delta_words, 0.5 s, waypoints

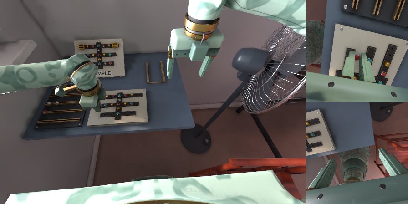R 100 263 282, 0 100 0, 100 0 8, 90. L -233 449 271, -13 99 0, -7 -1 100, 11. Base. Camera 505, 0 83 55, 100 0 0

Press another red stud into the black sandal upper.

R right 0 L right 118 down 2 near 3 tipnear 1 close 11 B500500500
